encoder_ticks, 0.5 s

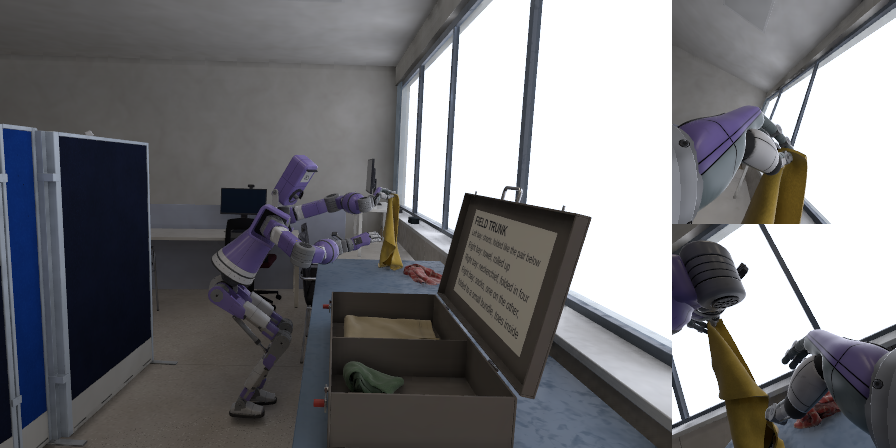R joints 97 60 -77 127 -31 -43 158, 580 -79 186, 57 80 -20, 75 -40 52, 69, tips 15 5 124, 21 89 125, 4 89 125, -13 90 122. L joints 144 4 -98 68 6 -114 133, 704 91 401, 89 41 -20, 20 -75 -63, 0, tips 18 -47 122, 24 -58 126, 4 -55 124, -12 -51 122. Torso joints 284. Base. Camera 350 -2322 543, 2 99 -12, 100 -2 3
3151,2733,1177,3496,1691,1561,3840,69,15,5,124,21,89,125,4,89,125,-13,90,122,3688,2091,929,2816,2113,747,3563,0,18,-47,122,24,-58,126,4,-55,124,-12,-51,122,284,0,0,2048

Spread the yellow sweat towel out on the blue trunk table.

3152,2734,1177,3499,1692,1559,3839,70,15,4,124,21,89,125,4,89,125,-13,90,122,3690,2093,930,2823,2113,742,3563,0,21,-75,105,20,-36,116,5,-46,120,-12,-51,122,284,-45,-2,2048
